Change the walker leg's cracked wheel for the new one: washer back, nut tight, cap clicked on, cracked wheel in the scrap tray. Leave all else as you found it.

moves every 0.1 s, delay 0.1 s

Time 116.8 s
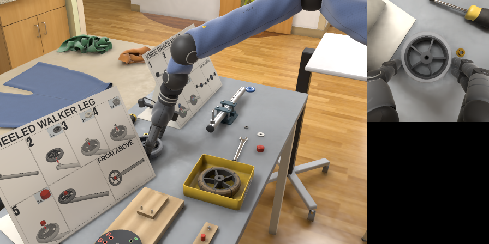C531 R471686520468595505515500599123t500423677i515567678m485570677e595566549

Rm500491502
hold
Rm500492501
hold
hold
Rm500493501
Rm500492501
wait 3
Rm500497501
Rt500510501i500495501m500493502
Rt500516501i500490501m500488502
Rt500519501i500487501m500484501
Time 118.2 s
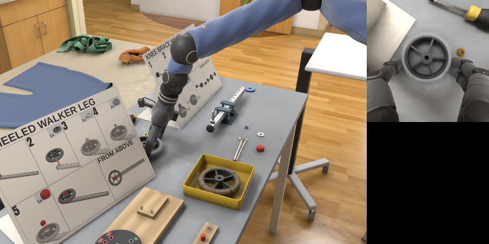C531 R471686520468595505515500599115t500429677i515567678m485566678e595566549

Rt500516501i500486501m500484501
R500499498t500515501i500482501m500486501
R500489498t500515501i500480501
R500475498t500516500i500480500e506488500
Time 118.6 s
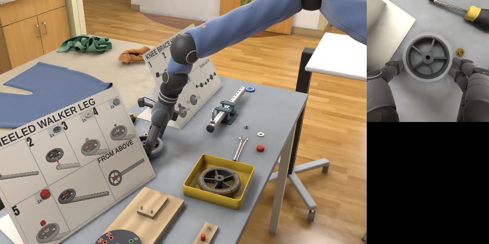C531 R471685520468595504515500599111t500429677i515567678m485560678e595566549

R500458498m500492500
R501448498
R504445500500501500500
R509449503
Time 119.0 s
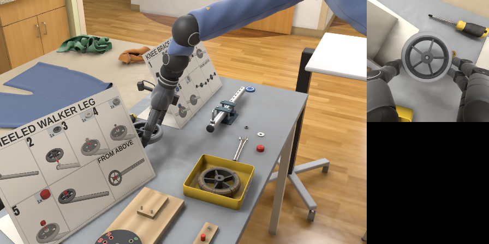C531 R472666520467594504515501599111t500429676i515566678m485559678e599555548

R523463510500501500500
R538478518
R547491522e547496517
R549496523e548499516
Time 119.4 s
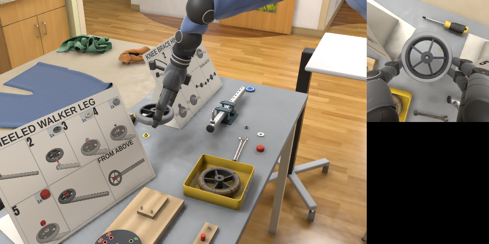C531 R488656529467594504516501599111t500429676i515566678m485559678e615549553

R549498522500501499500e549503516
R549498521e549505514
R549499522e550506513
R549499522e551507511
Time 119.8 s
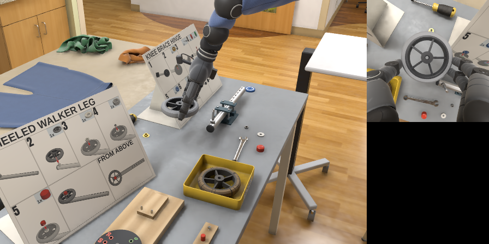C531 R508656539467594504517501599111t500429676i515566678m485559678e636550560

R546499521500501500500e549508509
R542501519t500518501i500483500e545510507
R530505513e531510505
R518509507e518510504
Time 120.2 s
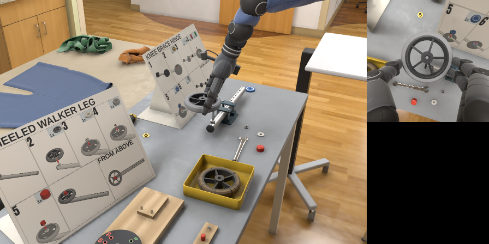C531 R522657547467594505518501598111t500429676i515566678m485560678e654553563

R508507502e506506502
hold
hold
hold
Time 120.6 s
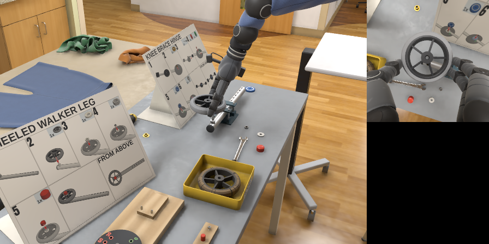C531 R524659548467594505518501598111t500429676i515566678m485560678e656554564

hold
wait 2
R505498499
R509499499
R511499499
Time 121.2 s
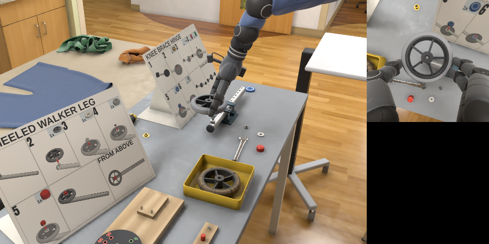C531 R527660548467594505518501598111t500429676i515566678m485560678e658554564

R510498499
R506498499
hold
R500499498
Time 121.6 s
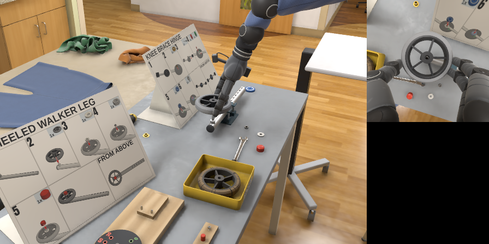C531 R529660548467594505518501598111t500429676i515566678m485560678e660555564

hold
hold
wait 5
R501500499
R501502499
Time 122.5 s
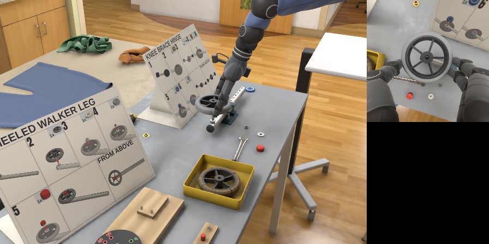C531 R529660548467594505518501598111t500429676i515566678m485560678e660555564

R501503499
R500503498
R500504498
R500505499
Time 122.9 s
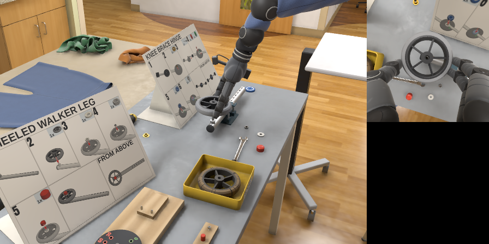C531 R529661548467594505518501598111t500429676i515566678m485560678e660556565

R500507499
R500508499
R500505499
R500504499
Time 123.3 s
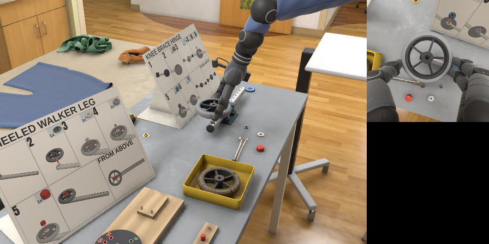C531 R529664548467594504518501598111t500429676i515566678m485560678e660558565

R500504499t500519502m500493500
R500504499
R500504499
R500504499
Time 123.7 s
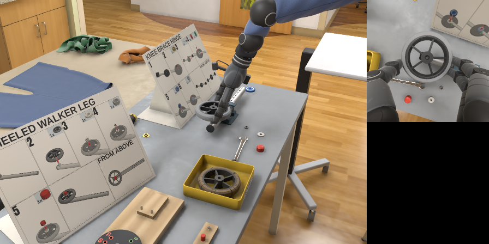C531 R529667548467594505518501598111t500429677i515566678m485560678e659559565

R500504499
R500504499
R500505499
R500505499
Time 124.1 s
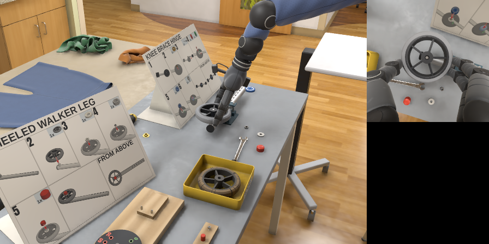C531 R529669548467594505518501598111t500429677i515566678m485559678e659560566

R500505499
R500504499
R500504499
R500502499
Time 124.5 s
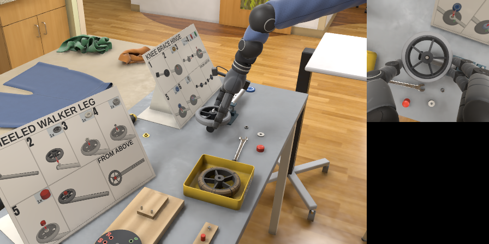C531 R529672548467594505518501598111t500429677i515566678m485559678e659561566

R500501499
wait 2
Rt500510501i500491501m500497500
Rt500501500i500500501m500500501
R500500499t500499500i500501500m500501500
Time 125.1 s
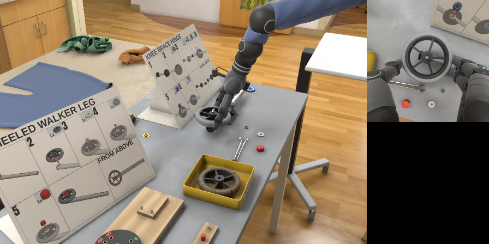C531 R529672548467594505518501598113t500428677i515567678m485560678e659562566

R500498499t500497500i500503500m500503500
R500490499t500497500i500503500m500504500e502496499
R500481499t500494500i500507500m500512500e502490497
R500471498t500494500i500508500m500514500
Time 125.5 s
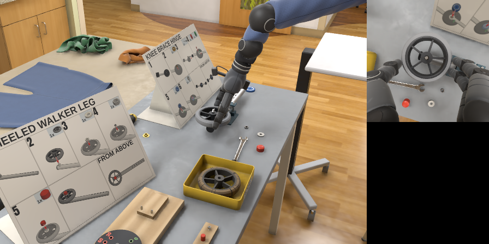C531 R529668548467594505518501598126t500422677i515573678m485569678e659559566

R500468498t500497500
R500477498t500501500i500502500
R500491499
hold
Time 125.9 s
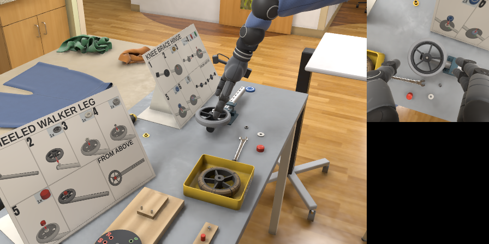C531 R529660548467594505518501598132t500422677i515576678m485576678e661556565

hold
R513499497500501498500t500506500i500496500m500496500
R527499496499501496500t500514500i500488500m500489500
R541499496498502494500t500512500i500488500m500489500
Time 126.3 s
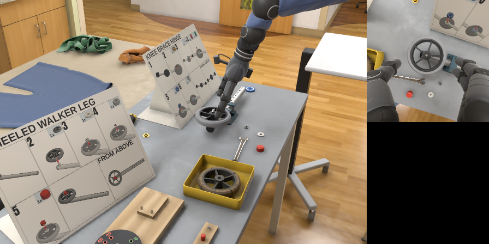C531 R536661548471595504519501598115t500431677i515569678m485569678e664556565

R550500496498503492500i500488500m500489500e527500498
R555501495498503490500t500503500i500488500m500488500e528498497
R554503495497503490500t500504500i500488500m500488500e525501497
R547515495497503489500t500506500i500488500m500488500
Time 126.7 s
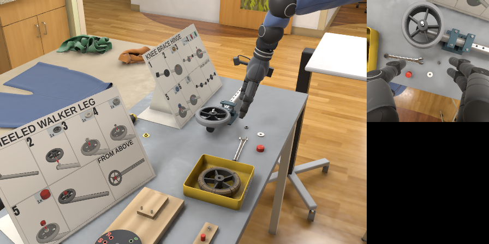C531 R556662547481598503523502597097t500436677i515556678m485557678e676556564

R538530496498503489500t500508500i500488496m500488497
R522543497498503489500t500509500i500488491m500488492
R508548498498503490500t500509500i500487484m500488486e470513507
R500542499499502492500t500509499i500488486m500488485e469510506
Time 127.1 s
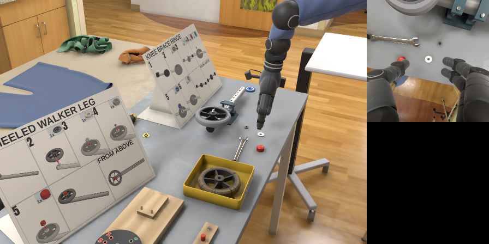C531 R567681547497600500528501596066t500448677i515536665m485538667e672560566

R500531499500502495500t500512491i500489492m500489490e478510504
R501516498500501498500t500512487i500491498m500490496
Rt500512484i500495499m500496499
R501498499500500500500t500510490i500497500m500496500
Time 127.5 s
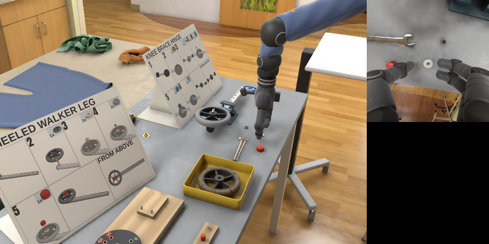C531 R567687547500600500529500596040t500464661i515527660m485528660e666563566

R500498499t500508495
Rt500506499i500499500
Rt500500502
Rt500497502i500497499m500497499
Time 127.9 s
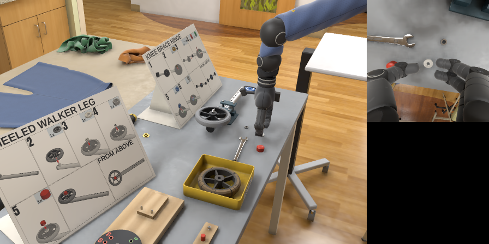C531 R567687547500600500529500596034t500469660i515526660m485526660e666563566

Rt500503500i500499500m500499500
hold
Ri500501500m500501500
hold
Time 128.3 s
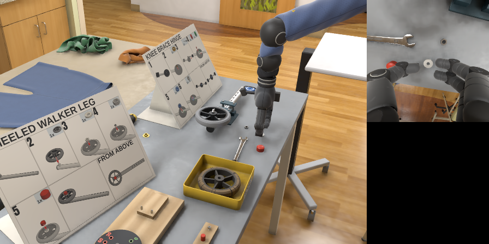C531 R567687547500600500529500596029t500473659i515525660m485525660e666563566

R500499499t500502500i500499500m500499500
R501504498t500501499
R501510498t500501500
R501512498t500502499i500499499m500499499
R500510499t500501500i500499500m500499500
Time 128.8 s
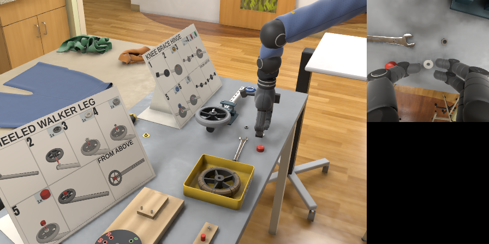C531 R567690547500600500529500596027t500474659i515524660m485524660e665565567

R500506499i500499500m500499500
hold
hold
hold
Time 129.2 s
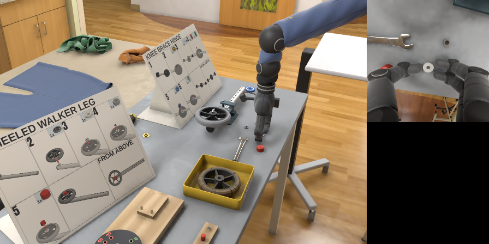C531 R567693547500600500529500596025t500475659i515523660m485523660e665566567

Rt500505500i500495500m500495500
hold
Ri500495500m500495500
Rt500503500i500495500m500495500
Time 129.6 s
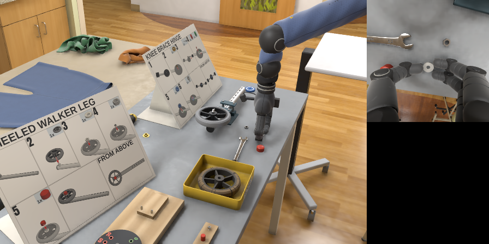C531 R567693547500600500529500596016t500480659i515519660m485518660e665566567

Rt500503500i500495500m500495500
Rt500503500i500495500m500495500
Rt500500499i500499499m500499499
Rt500503497i500498498m500498498
Rt500505496i500496497m500497497
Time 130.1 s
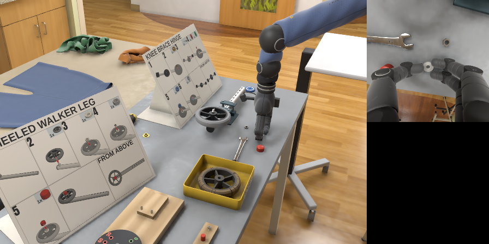C531 R567692547500600500529500596013t500480659i515516660m485516660e665566567

hold
Rt500506498i500495498m500495498
R500494498
R500484498501500501500
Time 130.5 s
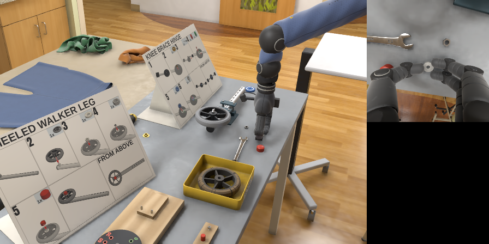C531 R567693547500600500529500596013t500481658i515516660m485516660e665565567

R500471498503500502500t500506497
R500459499504500503500e515483495
R499452499504500503500e515478493
R497450498504500503500
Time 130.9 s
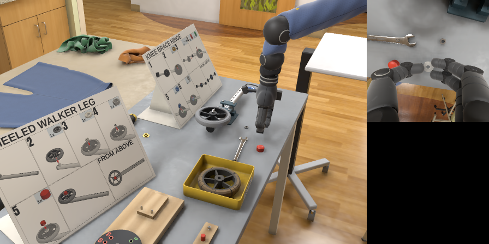C531 R567677547496600504529497596013t500481659i515516660m485516660e671558565

R489454499504500502500
R474464500503500501500
R459476501
R451490502499500499500e453488498
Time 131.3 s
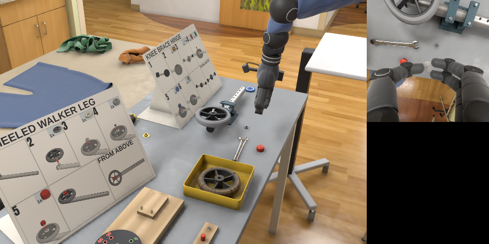C531 R560663546493599508529494595013t500481659i515516660m485516660e665551563

R449496502498500499500e449492497
R449498502498500498500e447495496
R450499502497500498500e448499495
R453501502496500497500e448502494
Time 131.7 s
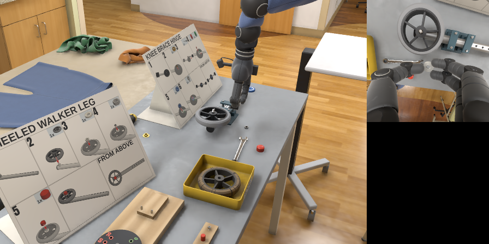C531 R536662547497600504529497596013t500481659i515516660m485516660e642547560

R461504501497500497500e455504494
R474509500498500498500e469506496
R487510500e484508499
R496505500
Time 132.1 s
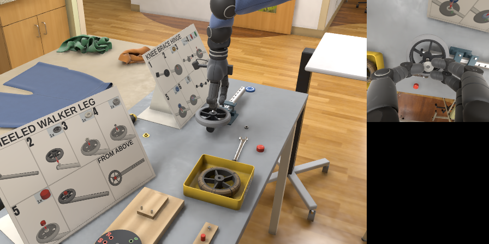C531 R524665548501600500529500596013t500481659i515516660m485516660e628549557

R500500499500500501500
hold
hold
hold
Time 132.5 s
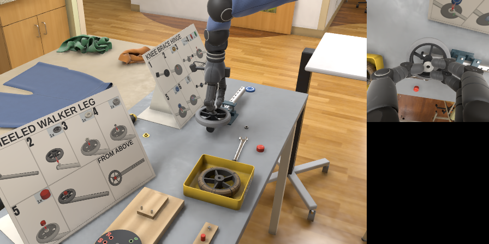C531 R524666548500600500529500596013t500481659i515516660m485516660e628549558

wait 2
R500499499
R500500499
R501502499
R501503499
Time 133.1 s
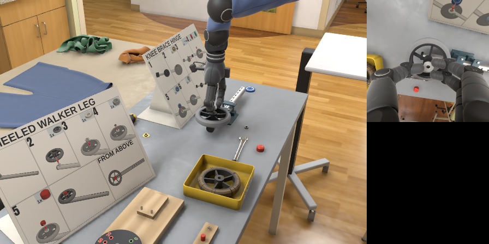C531 R524667548500600500529500596013t500481659i515516660m485516660e628550558

R500503498
R500503498
R500504498
R500504499
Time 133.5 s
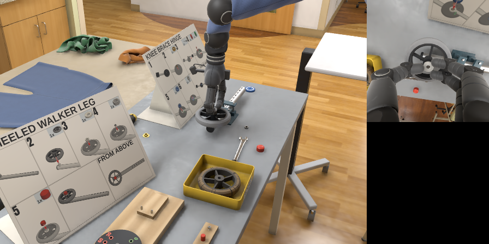C531 R524668548500600500529500596013t500481659i515516660m485516660e627551558

R500503499
R500503498
R501503498
R501504499
